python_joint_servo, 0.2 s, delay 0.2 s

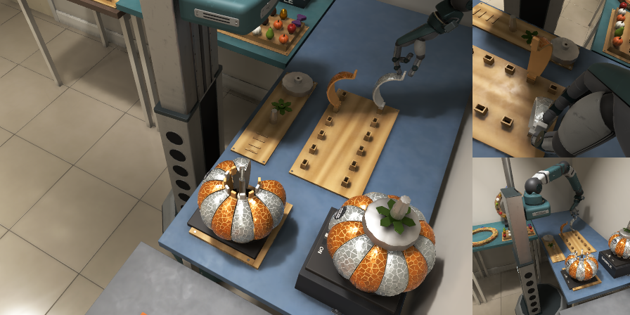R joints -26 71 70 69 -135, 515 179 178, 17 -39 -91, -95 17 -25, 7, tips 15 31 125, 15 62 125, 6 43 74. Torso joints 935. Base. Camera 419 -863 978, -23 56 -79, 92 38 0
arm.servo_j([-0.445, 1.232, 1.214, 1.201, -2.363])
arm.gripper.move(0.007)
arm.move_thumb(0.015, 0.031, 0.125)
arm.move_index(0.015, 0.062, 0.125)
arm.move_middle(0.006, 0.043, 0.074)
torso.move(0.935)
base.move(0.000, 0.000, 0.000)

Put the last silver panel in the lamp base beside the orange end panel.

arm.servo_j([-0.444, 1.237, 1.213, 1.195, -2.362])
arm.gripper.move(0.000)
arm.move_thumb(0.015, 0.037, 0.125)
arm.move_index(0.015, 0.057, 0.125)
